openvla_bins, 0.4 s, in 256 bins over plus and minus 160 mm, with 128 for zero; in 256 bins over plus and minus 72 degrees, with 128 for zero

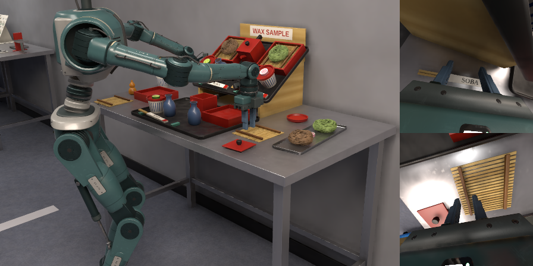R 184 -29 1753, 4 94 33, 76 -25 60, 28. L 44 -235 2358, 54 83 -17, -65 28 -70, 60. Base. Camera 606, -3 -94 -33

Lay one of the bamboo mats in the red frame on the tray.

130 141 132 128 128 129 65 128 128 128 128 128 128 138 128 128 128
